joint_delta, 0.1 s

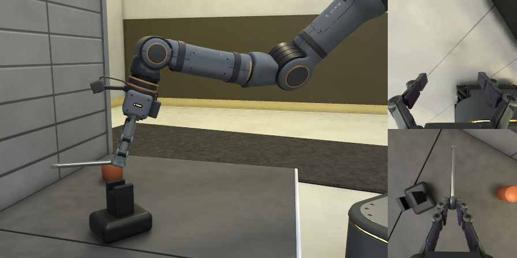R joints 25 32 73 26 -81 10, 591 -461 115, 31 -10 -95, -32 -95 -1, 17. L joints 0 0 99 0 -99 0, 422 216 15, 0 0 -100, 0 -100 0, 106. Torso joints 227. Camera 824 255 326, -49 -85 -20, -87 50 0

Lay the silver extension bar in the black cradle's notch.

R483513537547489412483
